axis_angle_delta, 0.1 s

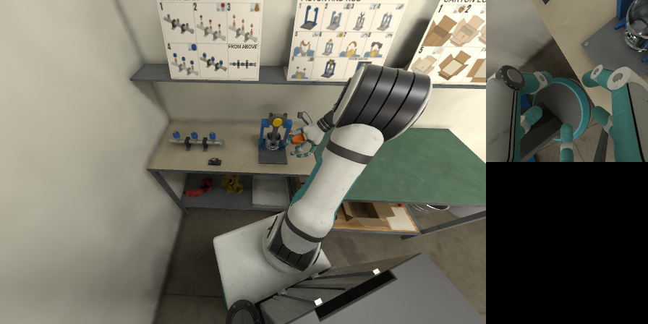R 421 -241 200, 16 56 -81, -35 -74 -58, 70, tips 0 -43 147, 41 -13 146, 25 34 147, -25 35 147, -41 -14 146. Base. Camera 11 160 772, 57 -20 -80, -33 -94 0

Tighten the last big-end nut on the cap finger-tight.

position: 1.3 -1.1 -1.3; rotation: 0.12 -0.13 -0.98 3.7; gripper: 6.9; thumb: 0.0 0.0 0.0; index: 0.0 0.0 0.0; middle: 0.0 0.0 0.0; ring: 0.0 0.0 0.0; little: 0.0 0.0 0.0
base: 0.0 0.0 0.0
